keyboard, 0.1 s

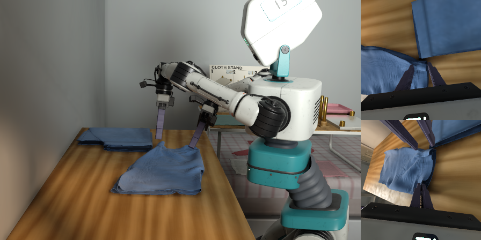R 65 478 1682, -38 70 -61, -4 64 76, 4. L -69 441 1686, -8 99 -14, -5 13 99, 47. Base. Camera 1288, 1 22 98, 100 -4 0

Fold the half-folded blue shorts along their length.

R> x4 L> f3
